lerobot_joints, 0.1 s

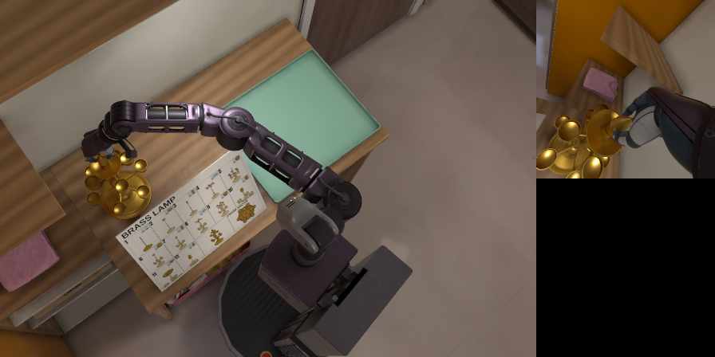R joints 95 -2 -82 45 95 -63 -12, 617 129 339, -1 0 -100, 54 84 0, 13, tips 13 21 105, 13 58 105, 6 36 63, -9 34 56, -18 33 50. Torso joints 678. Base. Camera 28 262 1688, 16 -27 -95, -75 -66 6
{"j1.pos": 94.7, "j2.pos": -1.6, "j3.pos": -81.7, "j4.pos": 44.9, "j5.pos": 94.9, "j6.pos": -63.0, "j7.pos": -11.9, "grip.pos": 16, "thumb_x.pos": 12.6, "thumb_y.pos": 21.4, "thumb_z.pos": 104.5, "index_x.pos": 12.7, "index_y.pos": 58.0, "index_z.pos": 105.2, "middle_x.pos": 5.5, "middle_y.pos": 36.4, "middle_z.pos": 62.7, "ring_x.pos": -8.7, "ring_y.pos": 33.9, "ring_z.pos": 55.5, "little_x.pos": -18.2, "little_y.pos": 33.0, "little_z.pos": 49.9, "t1.pos": 678.1, "forward.pos": 0.0, "left.pos": 0.0, "turn_left.pos": 0.0}

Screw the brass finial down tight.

{"j1.pos": 95.2, "j2.pos": -3.7, "j3.pos": -82.7, "j4.pos": 37.8, "j5.pos": 103.6, "j6.pos": -64.6, "j7.pos": -26.6, "grip.pos": 0, "thumb_x.pos": 12.6, "thumb_y.pos": 24.7, "thumb_z.pos": 104.5, "index_x.pos": 12.8, "index_y.pos": 54.4, "index_z.pos": 105.1, "middle_x.pos": 5.5, "middle_y.pos": 36.4, "middle_z.pos": 62.3, "ring_x.pos": -8.8, "ring_y.pos": 34.2, "ring_z.pos": 55.6, "little_x.pos": -18.0, "little_y.pos": 33.0, "little_z.pos": 49.9, "t1.pos": 678.1, "forward.pos": 0.0, "left.pos": 0.0, "turn_left.pos": 0.0}
